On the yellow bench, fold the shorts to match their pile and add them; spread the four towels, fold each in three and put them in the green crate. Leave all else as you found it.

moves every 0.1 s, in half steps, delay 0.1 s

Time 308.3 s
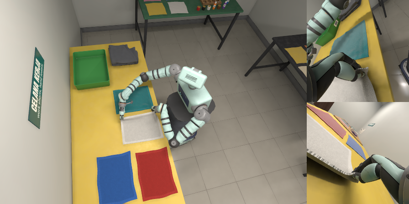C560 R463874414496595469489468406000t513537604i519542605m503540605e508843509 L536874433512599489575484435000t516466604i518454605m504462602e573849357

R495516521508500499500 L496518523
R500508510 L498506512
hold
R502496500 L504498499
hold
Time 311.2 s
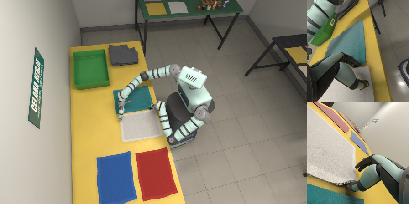C560 R462878420497597474489474404044t513511604i518568606m504568605e509843511 L534879439514598488574482436044t513489604i518432605m503432605e570851362

L500496502
hold
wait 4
R502494500
hold
hold
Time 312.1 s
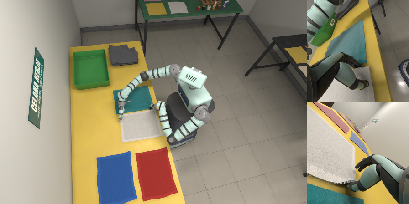C560 R461878420497597474489474404044t513511604i518568606m504568605e508843511 L534879439514598488574482436044t513489604i518432605m503432605e570851363

hold
R499494508502500500500 L503494508502500502500
R496490515 L503490518
R495480521504502499500 L502480522503500504500
R496472525506504499500 L502472524503498506500
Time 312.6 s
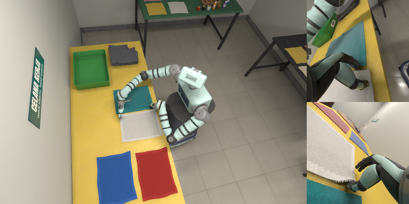C560 R460877422497597475488475404044t513511604i518568606m504568605e508842512 L534877442513599489574483435044t513489604i518432605m503432605e569851364

R497464519506506499500 L503464518503496506500
R500460510504510499500 L502460510503496504500
R503464506504508499500 L501466504502498502500
R504474501502504500500 L502474502502498502500
R502486500 Le502502500
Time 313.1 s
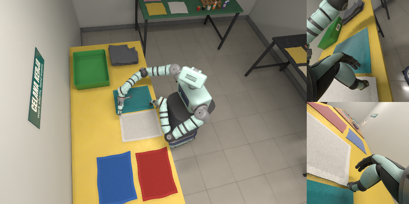C560 R460868426496598480482479404044t513511604i518568606m504568605e506836516 L534869445510599492577487437044t513489604i518432605m503432605e565846366

R502492500500502500500 L502494500
hold
hold
R510492500502506500500 L505490491500496502500
R519484503506512499500 L505484481503490504500
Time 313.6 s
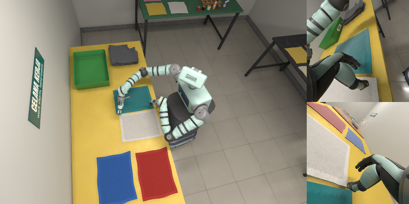C560 R460867426496598480480480404044t513511604i518568606m504568605e506835517 L534868445509599492577488438044t513489604i518432605m503432605e565846366

R531478505508520499500 L503480467503484504500
R541476505508526497500 L503476455503480504500
R548478506508528497500e495472521 L501478447503478504500
R552482505510530496500 L500482441503478504500
R554488505509530494500 L500488437501478504500
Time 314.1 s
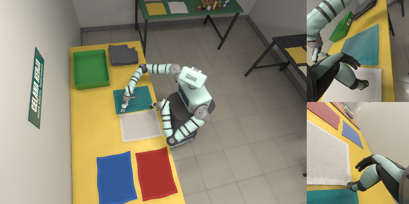C560 R469862428494599488459487410044t513511604i518568606m504568605e505829523 L534863434507600497587493452044t513489604i518432605m503432605e568843358

R554492505507530495500 L500492437501478504500e538502459
R551496504505530495500 L498496440501476504500
R549498504503530495500 L496500440501476504500
R551502504501530496500 L493502436500476502500
R553502503501530496500 L492502430500474502500
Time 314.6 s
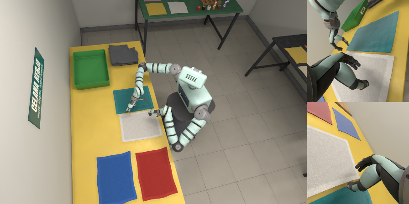C560 R483862430496600495434493425044t513511604i518568606m504568605e505826524 L533862416503600499596497473044t513489604i518432605m503432605e578842346

R555504503503530495500 L490502429498474502500
R555504503504530497500 L490504429498476502500
R553506503504530497500 L491506433500476502500
R549506504503530495500 L489506437500474502500e539506481
R543506503503530495500 L491506445499474504500
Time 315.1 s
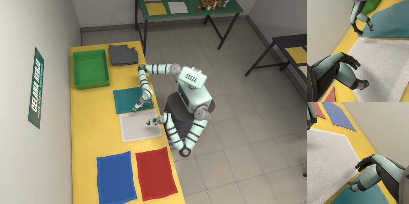C560 R498864431498600498415497447044t513511604i518568606m504568605e504827518 L530864397502600501600498497044t513489604i518432605m503432605e591841337

R539508504503530495500 L492508455499476504500
R542518507502526498500 L488518455498480502500
R546530508500524500500 L484530454500482500500
R540544507500522500500 L485544462500484500500
R530554507500518498500 L489552473498486500500
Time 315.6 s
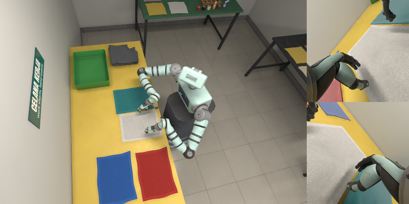C560 R510870432499600500405499470044t513511604i518568606m504568605e503827509 L526870383500600501598500517044t513489604i518432605m503432605e599843334

R517548505500512498500 L496548489498490500500
R507536503 L500536500
R502518502 L502518502
hold
hold
